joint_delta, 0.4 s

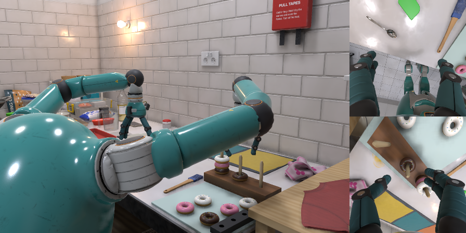R joints 124 62 -75 67 99 -99 -91, 636 -249 915, 1 1 -100, -58 82 0, 72, tips 0 -45 145, 12 44 147, -12 44 147. L joints 131 64 -76 100 -72 97 -24, 509 133 940, 0 0 -100, 0 -100 0, 126, tips 0 75 145, 12 -74 147, -12 -74 147. Torso joints 326. Base. Camera -360 -654 1246, 81 56 -19, 57 -82 -2

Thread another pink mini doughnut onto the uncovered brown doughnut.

R500547524622520487581503t500499501i500502500m500502500
